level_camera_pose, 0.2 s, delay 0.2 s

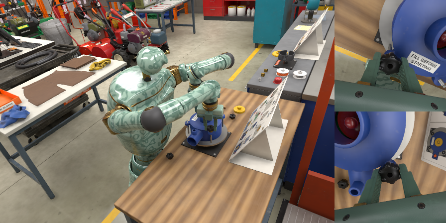R 110 713 857, -1 100 1, 96 1 -30, 32. L 71 716 1038, 1 100 0, -36 0 -93, 32. Base. Camera 1717, -8 57 82, 99 13 0
R527678464499600501596501470032 L518679510501600500464500407032 B500500500

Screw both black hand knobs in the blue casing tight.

R528678465500600500535500406000 L518679510501600501403501477022
